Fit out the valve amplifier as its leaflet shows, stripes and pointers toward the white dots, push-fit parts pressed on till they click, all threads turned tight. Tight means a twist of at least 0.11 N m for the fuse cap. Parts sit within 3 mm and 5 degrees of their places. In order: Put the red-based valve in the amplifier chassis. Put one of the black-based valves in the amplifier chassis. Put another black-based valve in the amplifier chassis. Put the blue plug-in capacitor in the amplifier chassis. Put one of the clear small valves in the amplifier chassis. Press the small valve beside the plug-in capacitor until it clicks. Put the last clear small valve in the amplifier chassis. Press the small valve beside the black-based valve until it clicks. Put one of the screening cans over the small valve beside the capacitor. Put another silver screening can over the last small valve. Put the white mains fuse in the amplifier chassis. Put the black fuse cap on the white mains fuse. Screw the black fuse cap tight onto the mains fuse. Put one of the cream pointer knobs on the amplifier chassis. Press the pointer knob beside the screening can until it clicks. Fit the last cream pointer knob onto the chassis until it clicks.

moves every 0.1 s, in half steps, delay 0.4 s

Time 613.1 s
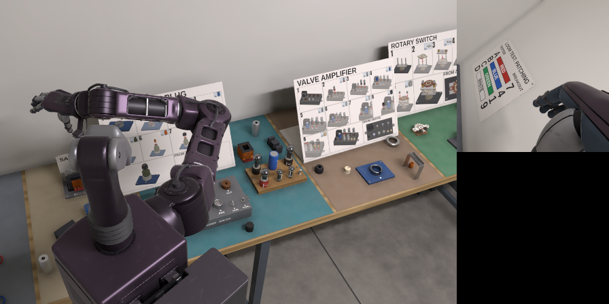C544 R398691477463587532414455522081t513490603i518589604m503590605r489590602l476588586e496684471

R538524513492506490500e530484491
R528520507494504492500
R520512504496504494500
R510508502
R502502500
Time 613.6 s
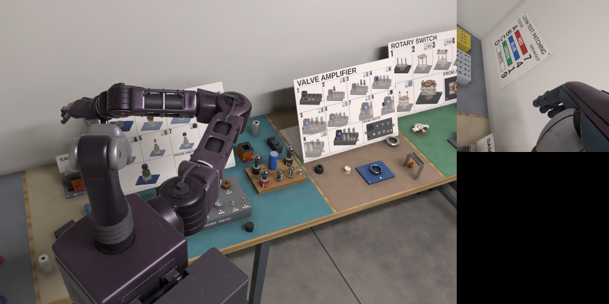C544 R412702483479594526409472529081t513490603i518589604m503590605r489590602l476588586e509675469

hold
hold
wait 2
R498498496
R498498494
hold
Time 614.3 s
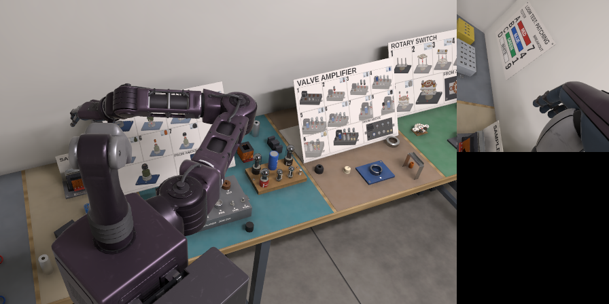C544 R416704484483595524408475532081t513490603i518589604m503590605r489590602l476588586e512675467

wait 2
B498497499
B494491498
B490483496
B485475495
B481468493
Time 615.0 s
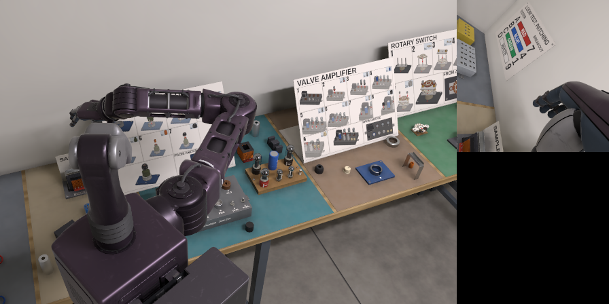C544 R416704484483595524408475532081t513490603i518589604m503590605r489590602l476588586e512675467

B477461492
R502498498 B473456490
B470452489
B468449488
B467445488
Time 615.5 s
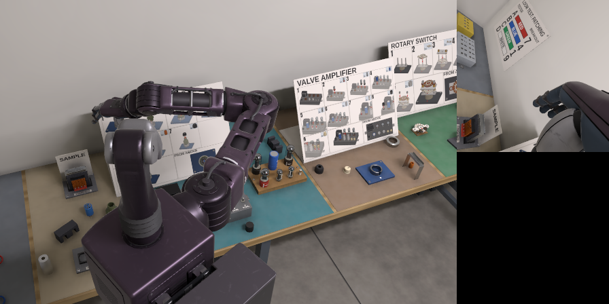C544 R433704488483596524409475534081t513490603i518589604m503590605r489590602l476588586e526675469

B465443488
B464442487
B464442487
B466444488
B468447488
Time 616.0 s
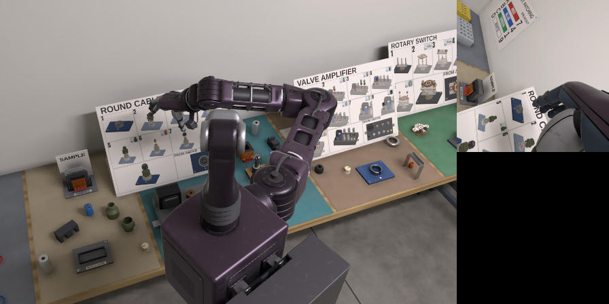C544 R471704496484595525411475537081t513490603i518589604m503590605r489590602l476588586e562675474

B470451489
B472454490
B475460491
B479465492
B483472494
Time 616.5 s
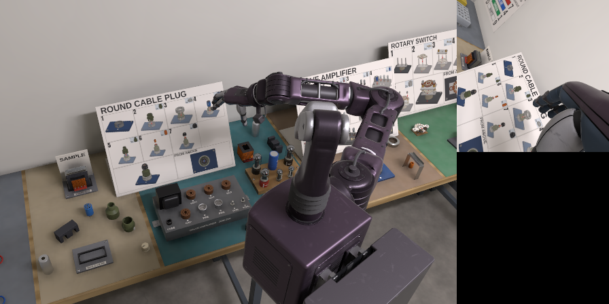C544 R513704504485595526413475542081t513490603i518589604m503590605r489590602l476588586e603675477

B487479496
B492487497
hold
hold
hold
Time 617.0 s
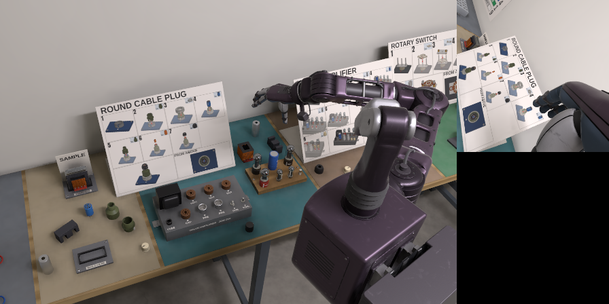C544 R540704507486595526414475544081t513490603i518589604m503590605r489590602l476588586e631674478

hold
hold
hold
hold
hold
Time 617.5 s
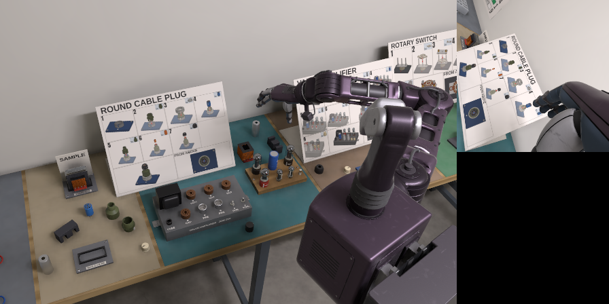C544 R542704508486595526414475544081t513490603i518589604m503590605r489590602l476588586e635674478

hold
hold
hold
R500502498
R498512498e502512498
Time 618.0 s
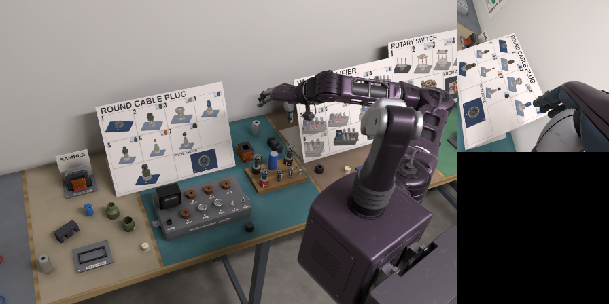C544 R542704508486595526414475545081t513490603i518589604m503590605r489590602l476588586e635675478

R498526498e502526500
R498540498e502538498
R500546498e504542498
R500542498e502540498
R498532496e502534500
R498536496e502534500
R498540496e502542500
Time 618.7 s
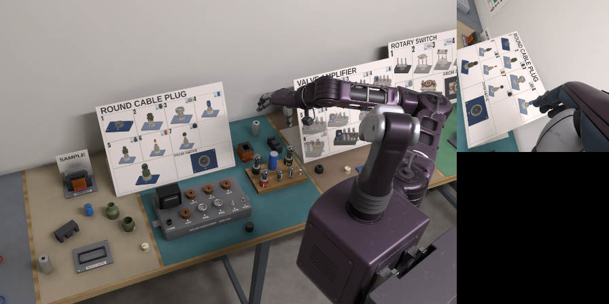C544 R542708508486595526414475544081t513490603i518589604m503590605r489590602l476588586e635679478

R500542498e502546498
R500540498e502542500
R498544498e502544500
R498544498e502546500
R498542498e502546500
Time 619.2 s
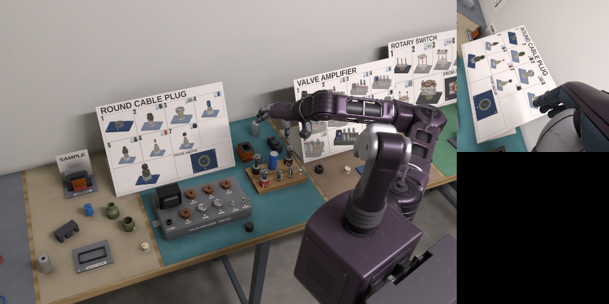C544 R542720508486595526414475545081t513490603i518589604m503590605r489590602l476588586e635689478

R500534498e502542500
R500520498e502528500
hold
hold
hold
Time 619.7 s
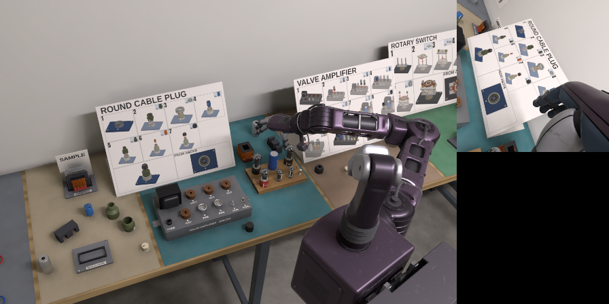C544 R542732508486595526414475545081t513490603i518589604m503590605r489590602l476588586e635701478

hold
hold
R498500498
Ri501500500r500495501l500499500
Rm501500500r500472499l501485506
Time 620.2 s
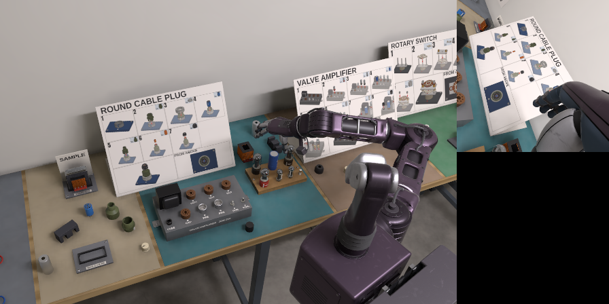C544 R543735508486595526414475545081t513490603i518589604m503590605r489590602l476588586e635705478

Ri502500500r501448478l504459500
Rm502500500r502453460l506447479
Rr501474458l504463462
Rl501485466
Rr500499490l500500482
Rr500500496l501500496
R500504498t500510501i500487501m500489500l501501497
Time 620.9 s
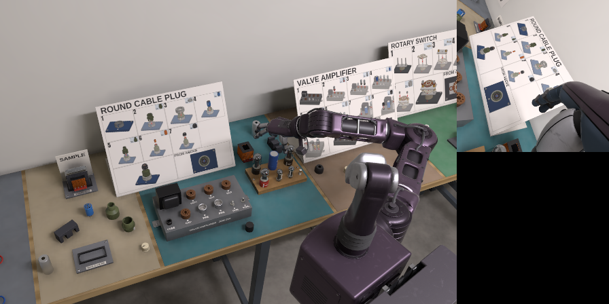C544 R542735508486595526414475545081t513490603i520589604m505590605r491536573l482538578e635705478

R500514500498500498500t500512501i500485501m500488500
R500530504494500496500t500513501i500487500m500488500
R502550506490500496500t500512500i500491500m500488500
R504564508488500494500t500505500i500495500m500495500
R504570510488500492500t500505500i500496500m500495500
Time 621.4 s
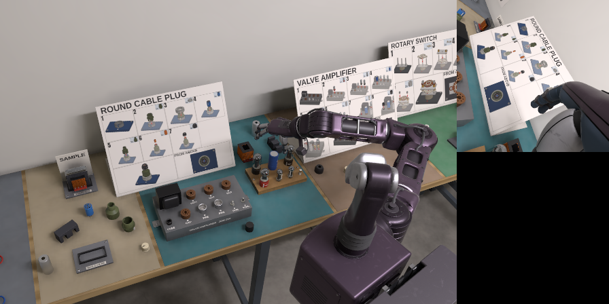C544 R543735508486596526414475545075t513495604i520581606m505584605r491534556l482533551e635705478

R502562508490500494500t500505500
R502544504492500496500t501521497i499491499m500490498r500500498l500500499
R502526502t500506500i500496500m500496500r500500499l500499500
R500510500498500498500t500497500i500502500m500500501r500500501
Rm500503501r500500501l500500501
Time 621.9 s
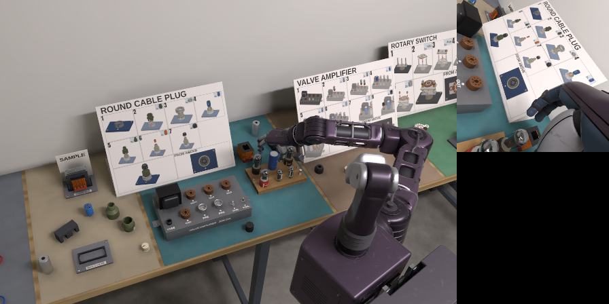C544 R544750510491598517413484546050t513507605i520569605m505571605r491534556l482533550e634708479

Rm500502500
Rt500497500
hold
R498502498498500500500
R496506498496500498500
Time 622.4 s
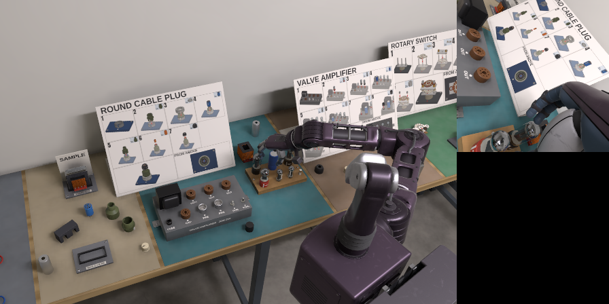C544 R544755511493599514413487547044t513511604i520568605m505568605r491534556l482533550e633710479

R492514500490498494500
R490520502486498492500
R488534502486500492500
R490548502486500492500
R494552500490500494500
R496544498t500505500i500495500m500495500
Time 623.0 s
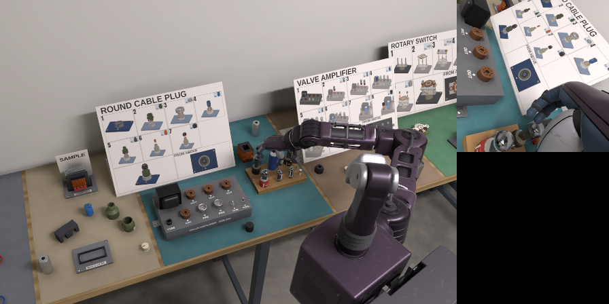C544 R543757511495600508412492547046t513510604i520569605m505568605r491534556l482533550e631710480

R498534496t500506500
R500522498i500495500m500495500
R500512498t500504500i500495500m500495500
Rt500504500i500495500m500495500
Rt500504500i500495500m500495500
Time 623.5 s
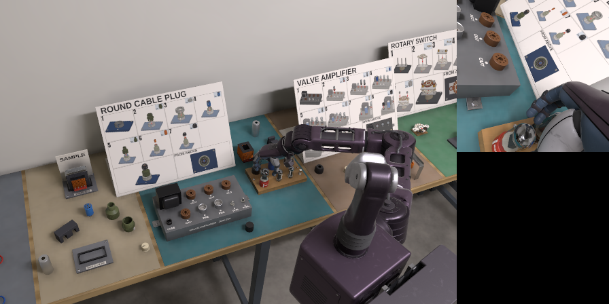C544 R542769511500600500412500547042t513512604i520566605m505566605r491534556l482533550e626714482

Rt500504500i500495500m500495500
Rt500504500i500495500m500495500
Rt500501500i500495500m500497500
Rt500504499i500498499m500498499
Rt501516496i499494498m500493497r500500498l500500498
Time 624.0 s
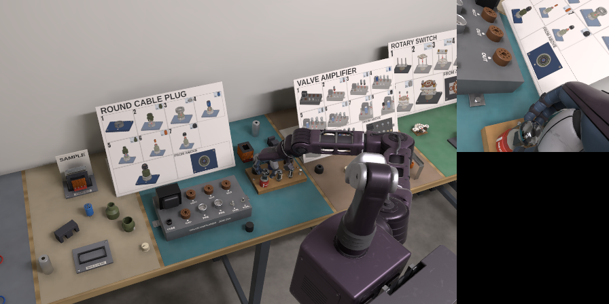C544 R542771511500600500412500547027t513519605i520559605m505559605r491534556l482533550e626715482

Rt502527491i499490497m499488495l501500498
Rt503530489i498487496m499486494r500500497
Ri498486496m499485494l501500498
R498494498i498485495r500500498
R498484498r500500498l500500498
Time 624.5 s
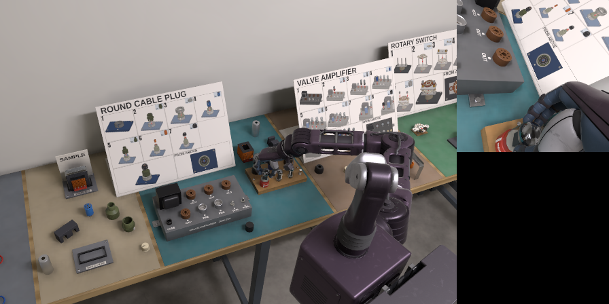C544 R542771511500600500412500547023t513520604i520556605m506556605r491534555l482533549e626715482

R500466498r500500498l500500498e506482500
R500446498e508474500
R498426496r500500498l500501498e508470500
R494408494500498500500t501526490i499491497r500500498e502466502
R476410490500494500500t499520494i499495499m501488495r500501498l500501498
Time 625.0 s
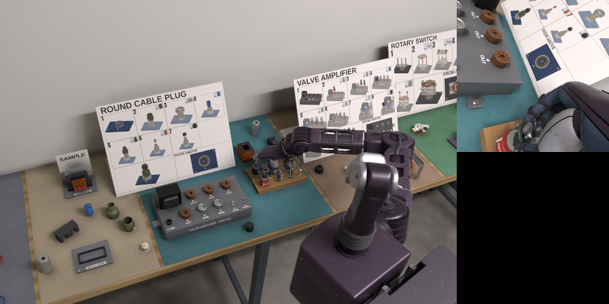C544 R542769511499600500412500547021t513522604i520555605m504556605r492533551l482533547e626715482

R442434477500486500500
R411462468500478498500t500523492i498493498m500486494r500501499
R397484464500474498500t501526490i498491496m500484493r500501499l500501499
R393496462500474500500t501524491i498491497m500485494
R393500460500474502500t500520494i499494498m500487495r500501499
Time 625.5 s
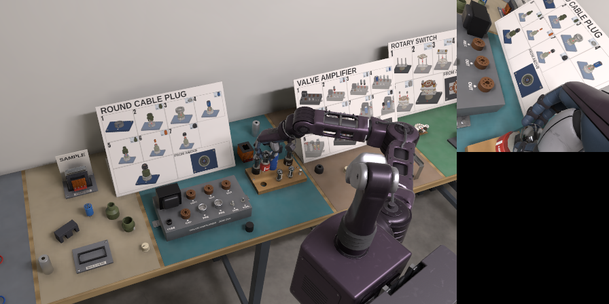C544 R539749510499600500410499545020t514522604i520553605m505557606r492534549l482534544e626707483

R395498460500474502500t500521492i499493498e406500506
R395498460500474500500t501524491i499492497m499485493r500501499e400494500
R393498460502474500500t501527490i498490497m499484493
R395500460502474502500t502528489m499483492
R409506466500478502500
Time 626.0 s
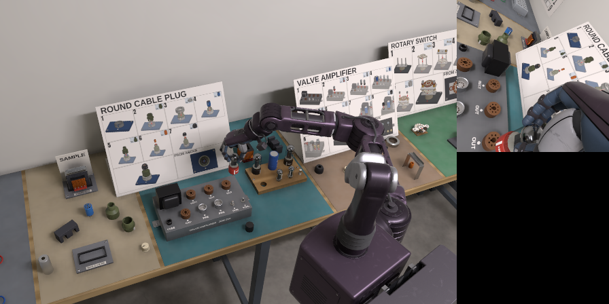C544 R512746501500600500403500523020t513522604i520553605m506557606r492535547l482535543e603707488

R431522473500484502500
R456530483502490502500
R480530490502494500500
R496522494t501521493i499493498m500486494
R500510496t500520493i499494498m500487494
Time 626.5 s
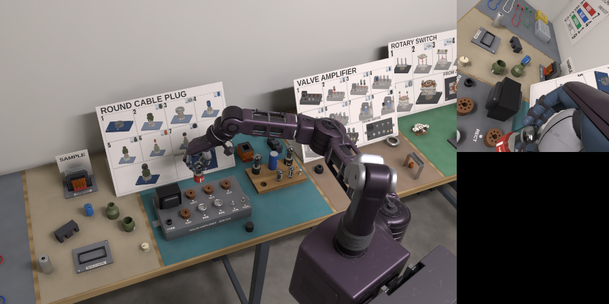C544 R486747492500600499400500501020t513522604i519553605m505557606r492536547l482535543e577707485

hold
hold
hold
hold
R500504496500508502500
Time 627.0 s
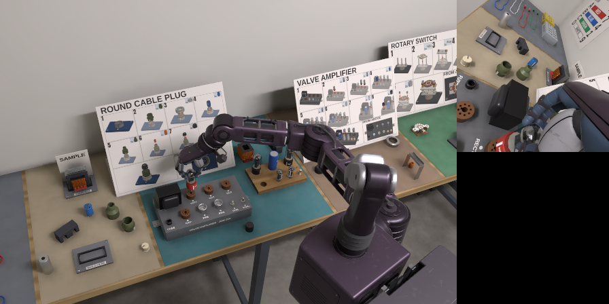C544 R482753491500600500400500497020t513522604i519553605m506557606r492536547l482535543e571711483

R498508494502516502500
R498510492504520502500t502520494
R498508492504516502500
R500508494502508502500
R500510498e502500500
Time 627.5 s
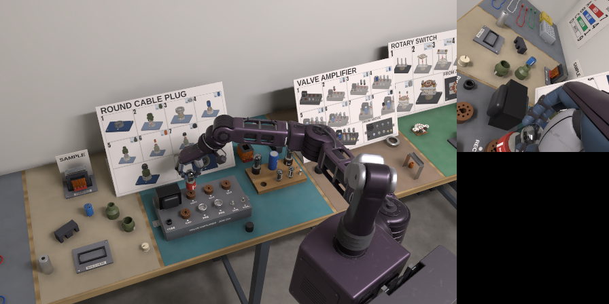C544 R482754490499600500400499501020t512522604i519553605m506557605r492536547l482535543e571711483

R500510498e500498500
R500510496
R500510496
R500510498
R498510498
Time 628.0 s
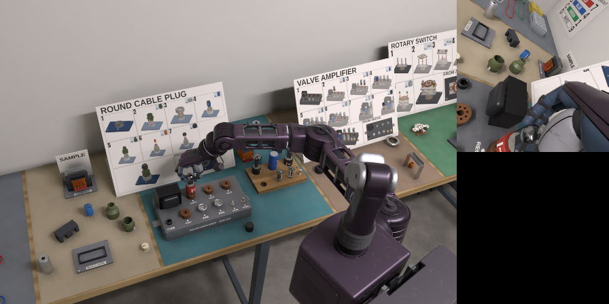C544 R481756490498600502401498510021t513522604i519553605m506557605r492536547l482535543e572712484

R498508496
hold
hold
R500500498
hold
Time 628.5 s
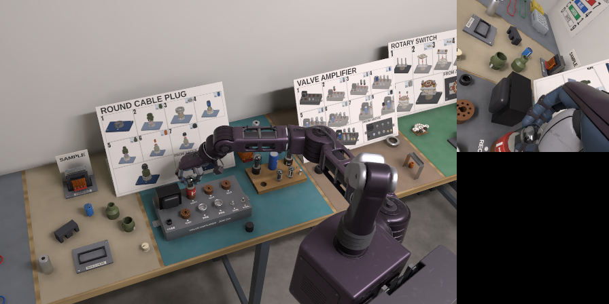C544 R481759490498600502400498510021t513522604i519553605m506557605r492536547l482535543e572713483

hold
R500506498
R500514498
R500520498t503523492m499485494
R500524498t503526490i499492497m499484493
R500528500t503528489i499491497m499483493
R500530500i499489496m499485494
R500530502
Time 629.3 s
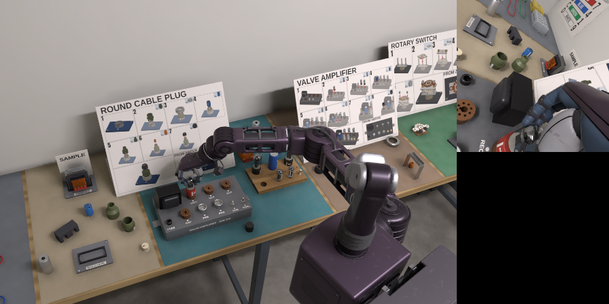C544 R481760490498600502401497510020t513522604i519553605m506557605r492536547l482535543e572713483

hold
R498520500
R498510500
R498502500
R498494500
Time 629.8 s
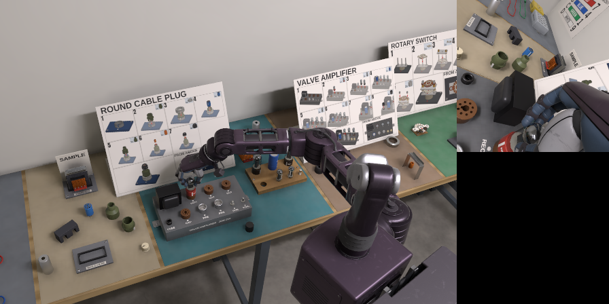C544 R482761489497600503401497510019t513523604i520551604m505557604r492536547l482535543e572714483

R498494500
hold
hold
R498498500t501518495i498494498m500490497
R498500500t500503500i500499500m500498500
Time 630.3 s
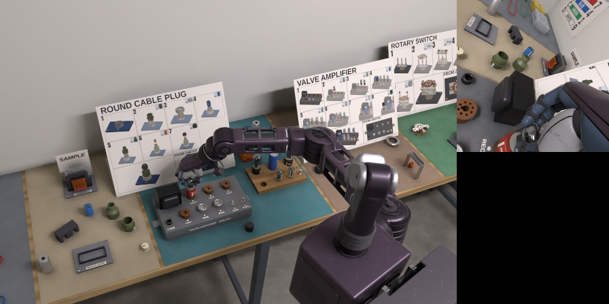C544 R481760489498600502400498510019t513522604i520551604m505557605r492536547l482535543e572714483

Rt500498500i500502500m500502500
Rt500497500i500504500m500504500
Rt500493499i500509500m500508499r500499501l500500501
R500500498t499493500i500511501m500507500
Ri500508501m500503500r500500504l501498504
Rt500498501r500499504l501498505
R500494496t500501500r500499506
R500484496
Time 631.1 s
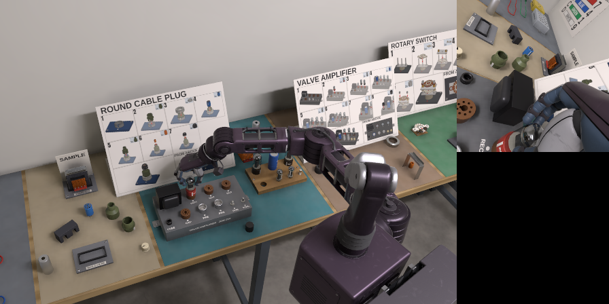C544 R481760490498600502400498510031t513516604i521558604m505563605r492535547l481535543e572714483

R500468498t500497500i499505500m500504501r500500504l500500501
R504450500r500500502l500500501
R522450510504500504500m500504500l500500501
R553472527514500512500i500501500l500500501e570484521
R581492544520498518500
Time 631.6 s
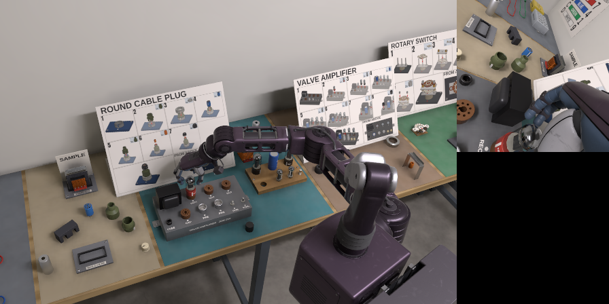C544 R481758490498600502401498510038t513514604i520564605m505564605r492534554l482533548e572713483

R595502552520498518500
R595506554518498516500
R591506552514498512500
R591504552510498506500
R591500554e578490490
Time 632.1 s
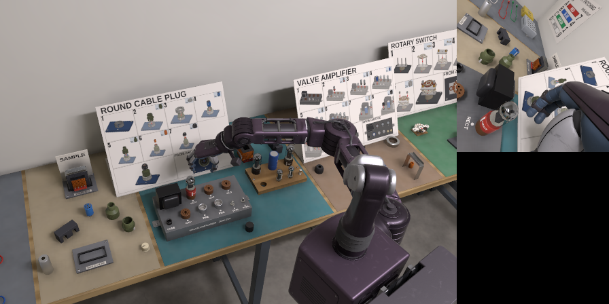C544 R494751497489599513401488508046t513510605i520569605m505569605r492534555l482533549e585709487

R589500556500498494500
R587498556496500490500
R581498550492500488500
R567496543492500488500
R551496531494500490500
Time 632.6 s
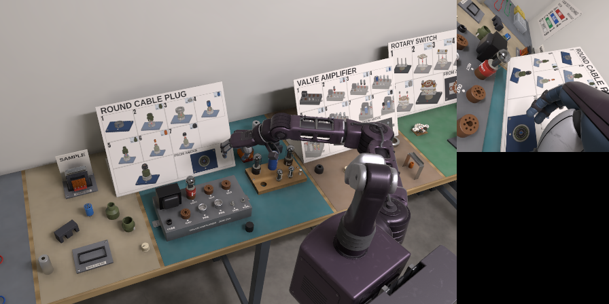C544 R518752512482596522402480506046t513510605i520568605m505569605r492534555l482533549e611711486

R534498521
R520498512498500496500
hold
hold
hold
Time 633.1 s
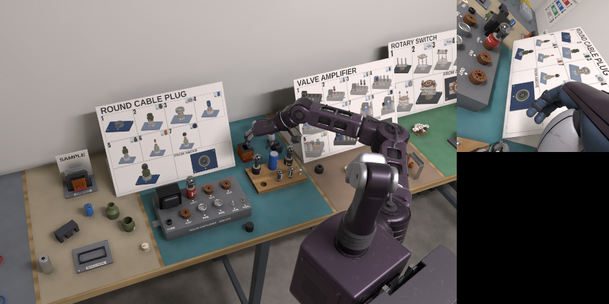C544 R536751524490598516401489506046t513510605i520568605m505569605r492534555l482533549e620709484

R498502498498500498500
R496508498494498496500
R492516500490498492500
R490524502486498490500
R490540502484498490500
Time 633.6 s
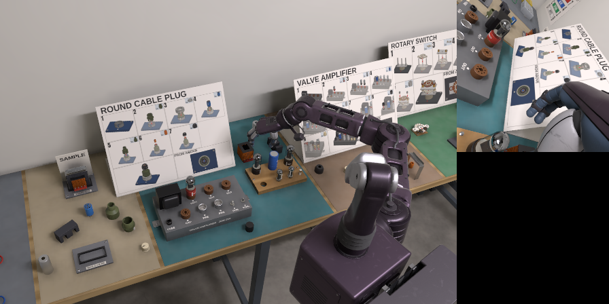C544 R538751525492599515401491506046t513510605i520568605m505569605r492534555l482533549e621709484

R492552502484500490500
R496556502
R498550498t500505500i500495500m500495500
R500536496
R500522498t500505500i500495500m500495500e494504502
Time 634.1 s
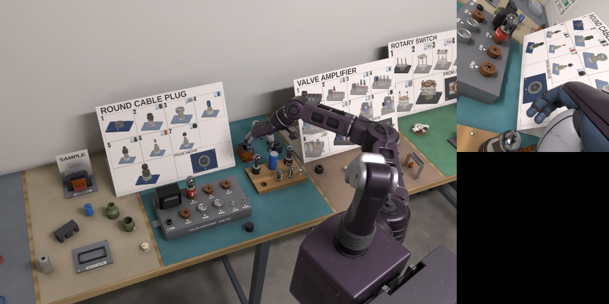C544 R536759526498600503400498505046t513510605i520568605m505569605r492534555l482533549e614711486

R500512498t500504500i500495500m500495500
Rt500504500i500495500m500495500
Rt500505500i500495500m500495500
Rt500505500i500495500m500495500
Rt500505500i500495500m500495500
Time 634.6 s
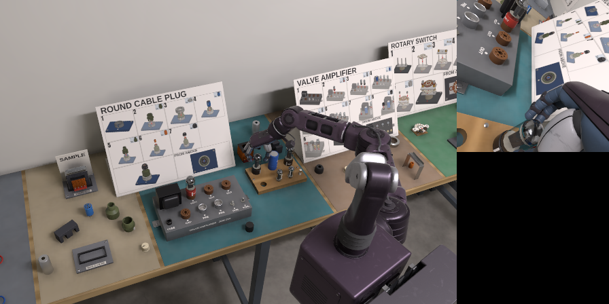C544 R536769526500600500400500505036t513515605i520563605m505564605r492534555l482533549e610716486

Rt500501500i500499500m500495500
Rt500506498i500497499m500498499
Rt501518495i499492498m500494497r500500498l500500499
Rt503529490i498487496m500489495l500500498
Rt503530488i498485495m500487494r500500497l501500498
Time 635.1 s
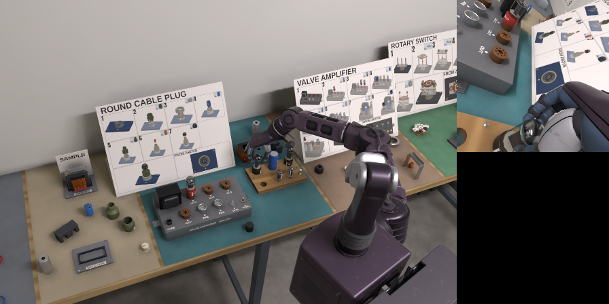C544 R536769526500600501400500506025t513520605i520557606m505557605r492534555l482533549e610716486

Ri498484495m499486494l501501498
R500492496r500500498l501501498
R500482496r500500498
R498464498t503528489m500485494r500500498l500500498
R498444498
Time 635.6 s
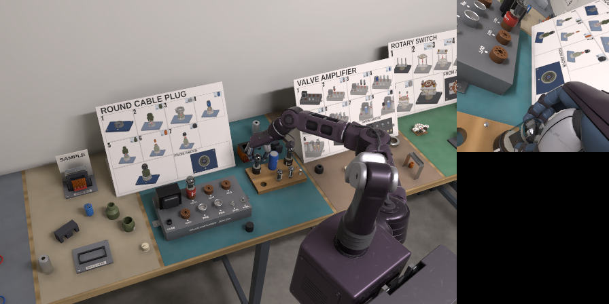C544 R536769526500600501400500506021t513523604i520557605m505556605r492534553l482533548e611716486

R498422496r499500498l500500498
R496406494
R476410480500508500500r500501498
R447438459500522500500e488464504
R425468441500534500500l500501499e476466504
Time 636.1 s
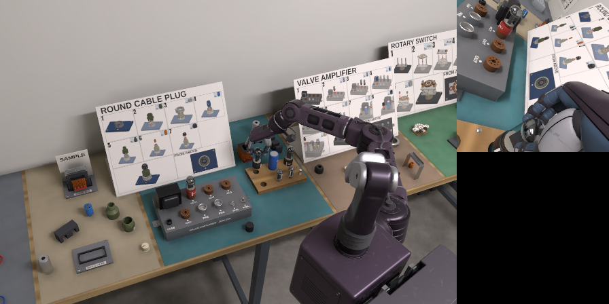C544 R536761526500600501400500506021t513523604i520556605m504556605r492534550l482534545e611713486

R415486434500538500500
R413496432500538500500r499501499
R413498434500538502500
R413500434498538502500
R415500434498538502500
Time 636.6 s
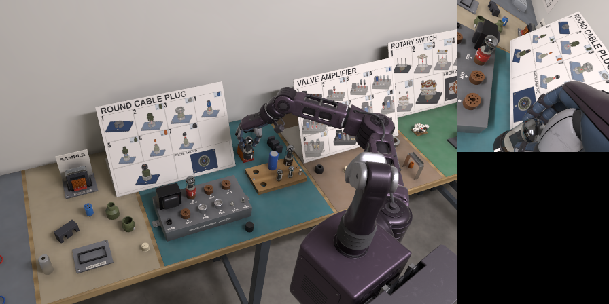C544 R524745518501600501403501523021t513523604i520556605m504556605r492535548l482535543e609704487

R427508441500534500500
R445522455500526500500
R465532471500516500500e456506493
R486532486500508502500
R498520496
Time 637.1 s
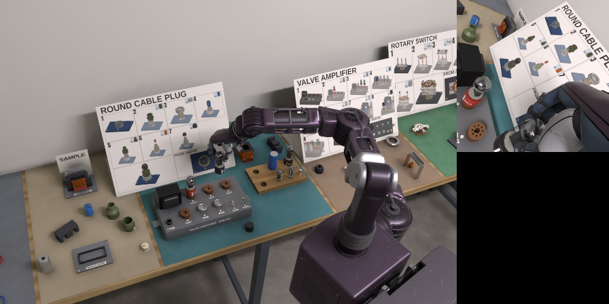C544 R502745501500600500415500553021t513523604i520556605m504556605r491536547l482535543e592700488

hold
R500500496
hold
hold
hold
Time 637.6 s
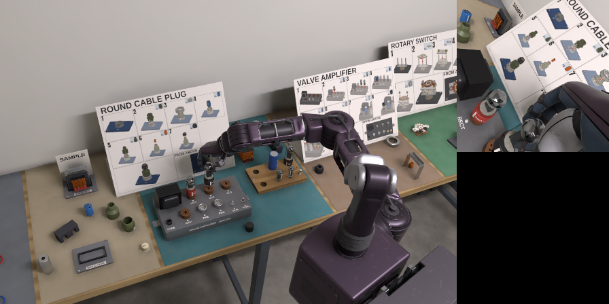C544 R496752496500600500422500562021t513523604i520556605m504556605r491536547l482535543e582702487

R500502498500498502500
R500508498500496504500
R500510498
R500510496
R500510496500498500500t502528489i497483494
R500510496
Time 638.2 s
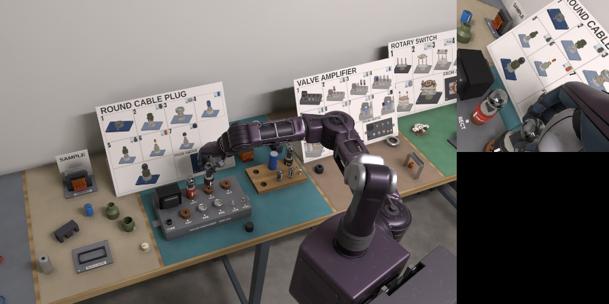C544 R496752496499600500421499562021t513523604i520556605m504556605r491536547l482535543e582703487

R500510498
R500510498
R500510498
R500510498
hold
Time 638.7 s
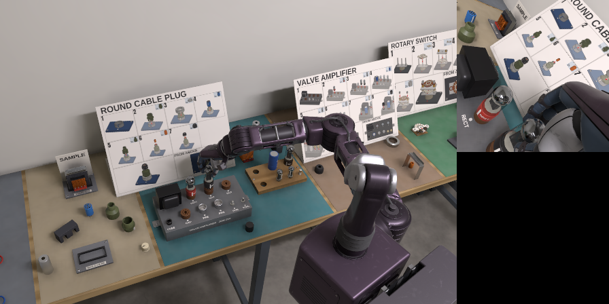C544 R496755496498600500420498560021t513523604i520556605m504556605r491536547l482535543e583705487

hold
hold
R500506496
R500514496
R500518498
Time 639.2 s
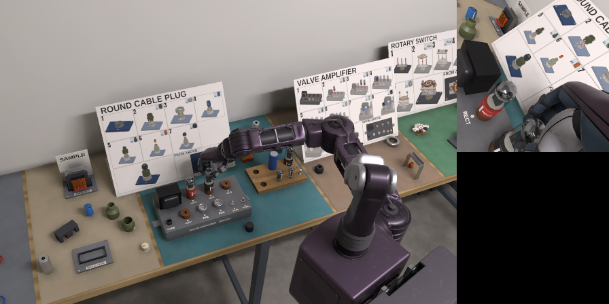C544 R496758496498600500420498560021t513523604i519556605m504556605r491536547l482535543e583706487

R500522498
R500526498
R500528500
R500528500t503529488i499485495m501487495
hold
